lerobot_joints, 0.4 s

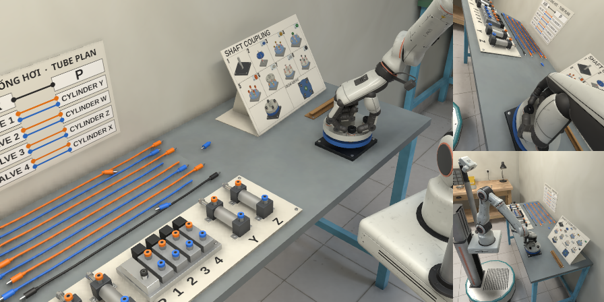R joints 27 8 127 34 60 -133, 482 -58 76, 0 0 -100, 56 83 1, 13, tips 26 41 155, 25 89 156, 9 63 99, -14 59 89, -30 58 80. Torso joints 516. Base. Camera -447 868 880, 73 -39 -56, -50 -87 -4
{"j1.pos": 26.6, "j2.pos": 8.3, "j3.pos": 126.9, "j4.pos": 33.7, "j5.pos": 60.4, "j6.pos": -133.3, "grip.pos": 10, "thumb_x.pos": 26.0, "thumb_y.pos": 41.3, "thumb_z.pos": 154.5, "index_x.pos": 24.8, "index_y.pos": 88.8, "index_z.pos": 156.2, "middle_x.pos": 9.3, "middle_y.pos": 63.0, "middle_z.pos": 98.7, "ring_x.pos": -13.7, "ring_y.pos": 59.3, "ring_z.pos": 88.6, "little_x.pos": -30.2, "little_y.pos": 57.5, "little_z.pos": 79.8, "t1.pos": 515.6, "forward.pos": 0.0, "left.pos": 0.0, "turn_left.pos": 0.0}

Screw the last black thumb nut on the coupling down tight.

{"j1.pos": 26.6, "j2.pos": 8.3, "j3.pos": 126.9, "j4.pos": 33.8, "j5.pos": 60.4, "j6.pos": -133.4, "grip.pos": 6, "thumb_x.pos": 7.4, "thumb_y.pos": 46.2, "thumb_z.pos": 154.0, "index_x.pos": 41.5, "index_y.pos": 84.0, "index_z.pos": 155.8, "middle_x.pos": 9.3, "middle_y.pos": 63.0, "middle_z.pos": 98.8, "ring_x.pos": -13.7, "ring_y.pos": 59.2, "ring_z.pos": 88.3, "little_x.pos": -30.1, "little_y.pos": 57.6, "little_z.pos": 79.4, "t1.pos": 515.5, "forward.pos": -0.1, "left.pos": -0.1, "turn_left.pos": 0.0}
